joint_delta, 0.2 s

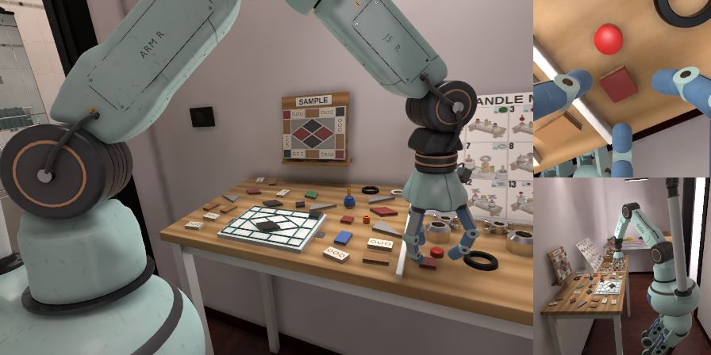R joints 53 37 97 10 41 89, 298 -429 37, 1 -1 -100, -86 -50 0, 52, tips 0 -34 147, 30 17 146, -29 17 147. Torso joints 275. Base. Camera -230 -426 348, 81 49 -30, 49 -87 -11

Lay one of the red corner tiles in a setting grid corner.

R496510499495494502489t500506500i496498500m505497500
